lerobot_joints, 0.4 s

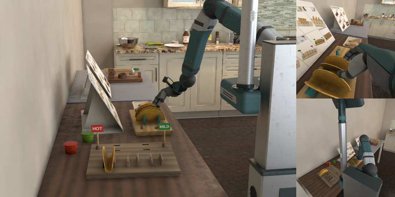R joints -37 55 108 -34 52, 527 398 90, 2 61 -79, 100 -3 0, 43, tips 15 17 124, 21 75 126, 4 75 125. Torso joints 807. Base. Camera -1285 669 597, 96 -12 -25, -13 -99 -1
{"j1.pos": -37.1, "j2.pos": 54.9, "j3.pos": 108.2, "j4.pos": -33.9, "j5.pos": 51.8, "grip.pos": 45, "thumb_x.pos": 15.0, "thumb_y.pos": 16.6, "thumb_z.pos": 124.3, "index_x.pos": 21.4, "index_y.pos": 74.7, "index_z.pos": 125.7, "middle_x.pos": 3.8, "middle_y.pos": 74.6, "middle_z.pos": 124.9, "t1.pos": 807.0, "forward.pos": 0.0, "left.pos": 0.0, "turn_left.pos": 0.0}

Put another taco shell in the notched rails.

{"j1.pos": -37.1, "j2.pos": 52.6, "j3.pos": 109.5, "j4.pos": -32.9, "j5.pos": 51.9, "grip.pos": 46, "thumb_x.pos": 15.0, "thumb_y.pos": 14.9, "thumb_z.pos": 124.3, "index_x.pos": 21.3, "index_y.pos": 74.8, "index_z.pos": 125.7, "middle_x.pos": 3.8, "middle_y.pos": 74.7, "middle_z.pos": 124.8, "t1.pos": 807.0, "forward.pos": 0.0, "left.pos": 0.0, "turn_left.pos": 0.0}
